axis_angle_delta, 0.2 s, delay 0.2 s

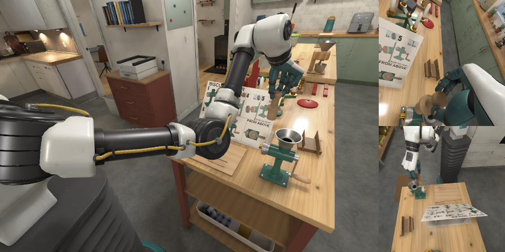R 517 -590 1230, -2 1 -100, 77 -64 -2, 24, tips 15 26 124, 24 65 126, 6 66 125, -10 42 56, -22 41 51. Base. Camera -95 -500 1492, 77 31 -56, 32 -94 -8

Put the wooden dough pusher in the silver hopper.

position: -3.3 -6.1 -1.6; rotation: -0.06 -0.07 -1.00 14.4; gripper: 0.9; thumb: 0.1 1.3 -0.3; index: -0.1 -0.7 -0.2; middle: 0.0 -0.7 -0.2; ring: 0.0 0.0 0.0; little: 0.0 0.0 0.0
base: 0.0 0.0 0.0
